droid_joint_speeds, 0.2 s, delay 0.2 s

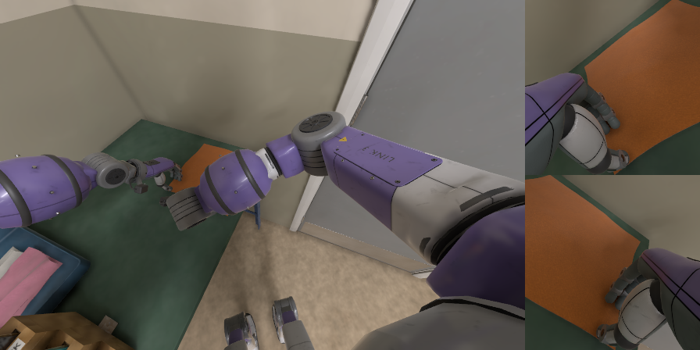R joints 90 4 -109 95 -140 101 -42, 417 34 15, 1 0 -100, 79 -61 1, 29, tips 15 25 124, 21 69 126, 4 69 125, -12 69 122. L joints 98 49 -110 85 77 -22 6, 547 199 15, 0 0 -100, -79 61 0, 30, tips 15 -24 125, 21 -68 125, 4 -69 125, -12 -69 122. Torso joints 463. Base. Head -15 55. Camera 140 -19 540, 56 -15 -82, -26 -97 0

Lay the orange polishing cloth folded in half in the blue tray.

[0.00, 0.00, 0.00, 0.00, 0.00, 0.00, 0.00, 0.69, 0.000, 0.000, 0.000, 0.000, 0.000, 0.000, 0.000, 0.000, 0.000, 0.000, 0.000, 0.000, 0.00, 0.00, 0.00, 0.00, 0.00, 0.00, 0.00, 0.74, 0.000, -0.022, 0.001, 0.000, 0.016, 0.000, 0.000, 0.006, -0.005, 0.000, 0.030, 0.000, 0.000, 0.000, 0.000, 0.00, 0.00, 0.00]
